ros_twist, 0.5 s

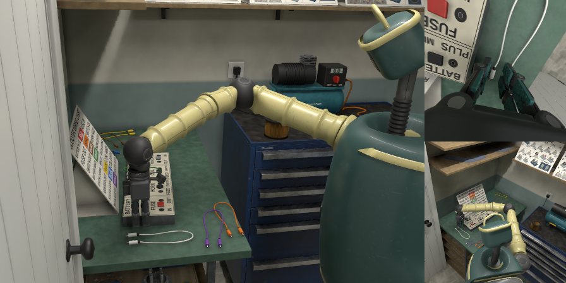R 716 180 63, -1 0 -100, -63 78 0, 26. Base. Camera 31 1132 813, 39 -84 -38, -90 -44 4

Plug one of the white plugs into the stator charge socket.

twist: {linear: {x: 0.000, y: 0.000, z: -0.078}, angular: {x: 0.00, y: 0.00, z: 0.00}}
gripper: {position: 0.026}
cmd_vel: {linear: {x: 0.000, y: 0.000}, angular: {z: 0.000}}
